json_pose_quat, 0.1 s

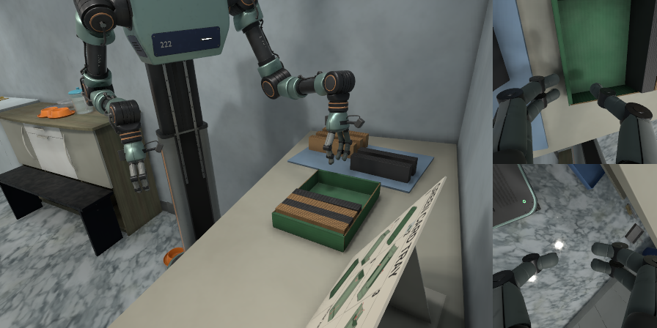R 261 -265 106, 30 -6 -95, 91 -27 30, 40, tips 0 -29 130, 12 28 131, -12 28 131. L 484 298 112, 11 -12 -99, 21 -97 14, 42, tips 0 30 145, 12 -29 146, -12 -29 147. Base. Camera 1130 -388 547, -79 44 -43, 52 85 -9
{"right": {"position": [0.261, -0.265, 0.106], "rotation": [0.113, 0.790, 0.593, 0.104], "gripper": 0.040, "thumb": [0.000, -0.029, 0.130], "index": [0.012, 0.028, 0.131], "middle": [-0.012, 0.028, 0.131]}, "left": {"position": [0.484, 0.298, 0.112], "rotation": [0.067, 0.991, 0.107, 0.051], "gripper": 0.042, "thumb": [0.000, 0.030, 0.145], "index": [0.012, -0.029, 0.146], "middle": [-0.012, -0.029, 0.147]}, "base": [0.000, 0.000, 0.000]}

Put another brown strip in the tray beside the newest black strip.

{"right": {"position": [0.261, -0.266, 0.106], "rotation": [0.114, 0.790, 0.593, 0.104], "gripper": 0.039, "middle": [-0.012, 0.027, 0.130]}, "left": {"position": [0.453, 0.345, 0.109], "rotation": [0.042, 0.996, 0.076, 0.035], "gripper": 0.040, "thumb": [0.000, 0.029, 0.145], "middle": [-0.012, -0.028, 0.147]}}
